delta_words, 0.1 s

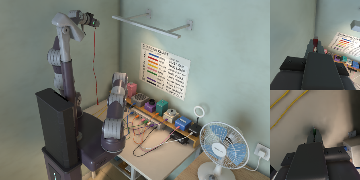R -82 1139 1570, -15 96 21, 82 0 58, 9. L -227 480 1617, 39 42 82, 87 10 -47, 15. Base. Camera 1154, 2 51 86, 100 -4 0

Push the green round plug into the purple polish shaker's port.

R right 1 up 9 near 3 tipaway 0 close 9 L away 1 close 15 B500500500
